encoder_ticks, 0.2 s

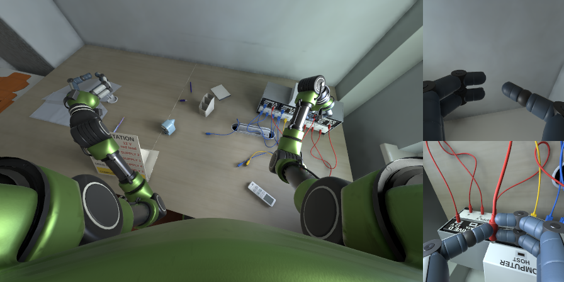R joints 22 29 91 -57 -101 -114, 553 -544 958, 0 -29 -96, 31 91 -27, 2, tips 0 -9 127, 12 10 131, -12 10 131. L joints 32 1 140 -4 -41 -87, 552 422 1225, 99 -10 13, 8 99 11, 20, tips 0 19 129, 12 -18 130, -12 -18 130. Torso joints 578. Base. Head 0 62. Camera 98 0 1565, 47 0 -88, 0 -100 0
2293,2381,3089,1402,900,754,2,0,-9,127,12,10,131,-12,10,131,2412,2055,3645,1998,1583,1055,20,0,19,129,12,-18,130,-12,-18,130,578,0,0,2048,2048,2753

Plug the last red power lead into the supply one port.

2337,2436,2936,1556,924,862,0,0,3,119,12,-2,123,-12,-2,123,2413,2055,3645,1998,1583,1056,20,0,19,129,12,-18,130,-12,-18,130,578,0,0,2048,2046,2753
